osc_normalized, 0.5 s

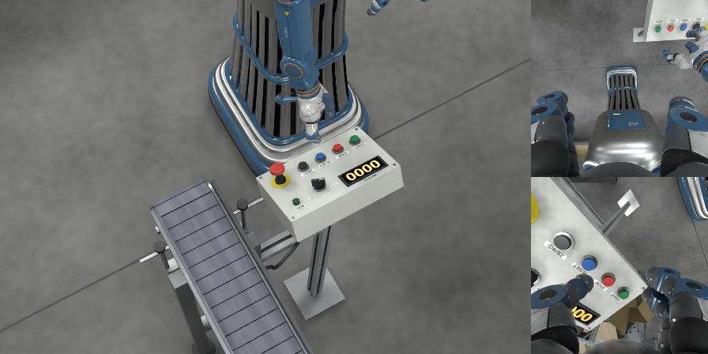R 511 -217 107, 36 10 -93, -71 67 -20, 61, tips 0 -43 116, 15 41 117, -15 41 117. L 448 13 402, 0 0 -100, 0 -100 0, 115, tips 0 72 116, 15 -71 117, -15 -71 117. Camera 1276 -778 1913, -36 19 -91, 48 88 -1

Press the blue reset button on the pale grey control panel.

[0.014, 0.000, -0.019, 0.000, 0.000, 0.000, -0.06, 0.000, 0.000, 0.000, 0.000, 0.000, 0.000, 0.000, 0.000, 0.000, 0.000, 0.000, 0.000, 0.000, 0.000, 0.000, -1.00, 0.000, 0.000, 0.000, 0.000, 0.000, 0.000, 0.000, 0.000, 0.000]
